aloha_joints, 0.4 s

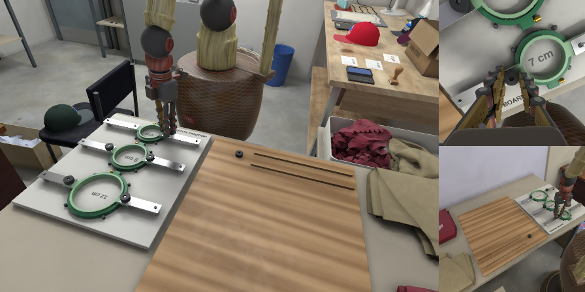R joints -12 -2 43 117 0 21 17, 390 77 60, 0 0 -100, -8 -100 0, 23. Torso joints 214. Base. Camera 832 615 559, -62 -45 -64, -61 79 4
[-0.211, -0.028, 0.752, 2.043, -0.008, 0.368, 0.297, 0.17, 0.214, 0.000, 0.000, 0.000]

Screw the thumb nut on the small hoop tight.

[-0.209, -0.032, 0.752, 2.048, -0.001, 0.364, 1.281, 0.16, 0.214, 0.000, 0.000, 0.000]
